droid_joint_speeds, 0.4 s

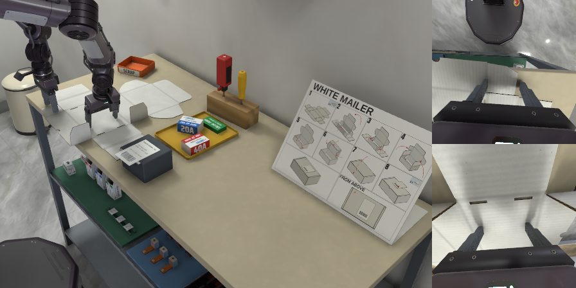R joints 73 18 -126 71 -31 6 58, 466 -50 17, 0 31 -95, -100 0 0, 92. L joints 60 39 -108 94 -51 -23 139, 360 153 20, 0 -5 -100, 0 100 -5, 70. Torso joints 935. Base. Camera -86 -1375 886, 52 63 -58, 78 -63 1

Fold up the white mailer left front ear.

[0.00, 0.00, 0.00, 0.00, 0.00, 0.00, 0.00, 0.16, -0.03, -0.06, 0.01, -0.06, 0.01, -0.01, 0.00, 0.36, 0.000, 0.000, 0.000, 0.000]
